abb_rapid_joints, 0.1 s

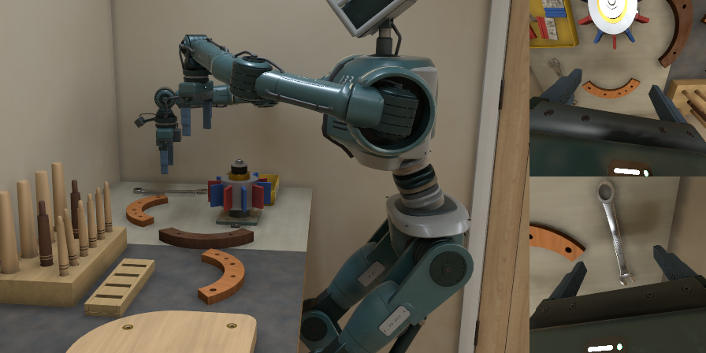R joints 81 38 -82 47 -97 87 7, 604 -377 827, 0 0 -100, 2 -100 0, 110. L joints 100 -16 -82 47 94 -101 -136, 483 -132 989, 0 1 -100, 35 94 1, 110. Torso joints 312. Base. Camera 307 1467 1271, 0 -97 -25, -100 0 1
T_ROB_R: MoveAbsJ [81.2,37.6,-81.6,46.5,-97.1,87.5,7.5], vmax, fine, tool0;
T_ROB_R: g_MoveTo 109.6;
T_ROB_L: MoveAbsJ [100.3,-16.1,-82.2,47.3,93.6,-100.6,-135.9], vmax, fine, tool0;
T_ROB_L: g_MoveTo 110.0;
Set_torso [312.3];
Set_base [0.0,0.0,0.0];

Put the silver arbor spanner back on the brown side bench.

Stop;
